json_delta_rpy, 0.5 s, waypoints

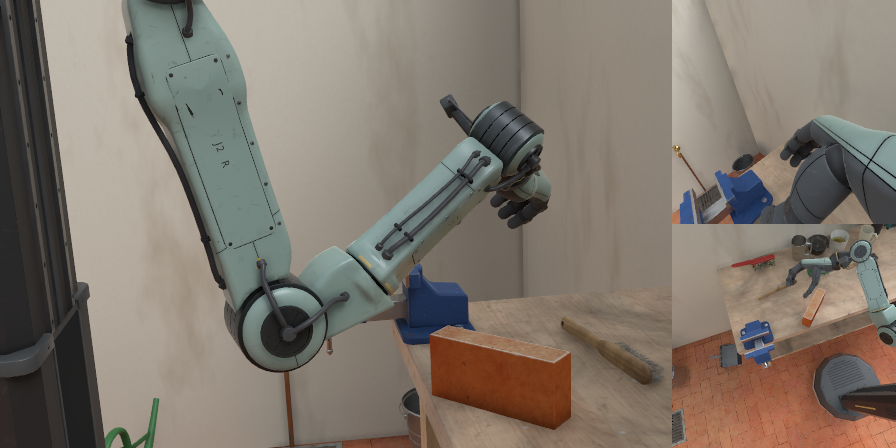R 469 320 267, -34 67 -66, 86 50 6, 71, tips 20 12 149, 27 102 150, 5 102 150, -16 102 145. Camera 179 -875 524, 6 97 -21, 100 -8 -6

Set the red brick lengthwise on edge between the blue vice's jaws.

{"arm": {"position": {"x": -9.3, "y": -102.2, "z": -119.4}, "rotation": {"roll": -16.4, "pitch": -5.6, "yaw": 14.1}, "grip": 0.63, "thumb": {"thumb_x": 0.1, "thumb_y": -2.1, "thumb_z": -0.2}, "index": {"index_x": 0.0, "index_y": 0.0, "index_z": -1.0}, "middle": {"middle_x": 0.0, "middle_y": -0.8, "middle_z": 0.0}, "ring": {"ring_x": 0.0, "ring_y": -0.5, "ring_z": 0.0}}}
